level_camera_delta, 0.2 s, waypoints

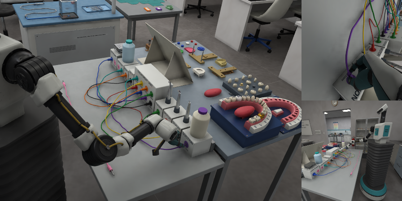R 230 972 1054, 74 65 13, -45 34 82, 0, tips 11 38 123, 18 59 126, 7 45 63, -11 43 56, -22 42 51. Base. Camera 1022, 5 57 82, 100 -9 0

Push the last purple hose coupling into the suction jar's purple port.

R500501502502511497500t504531485i504466481m500499500r501500500l501499502 B500500500
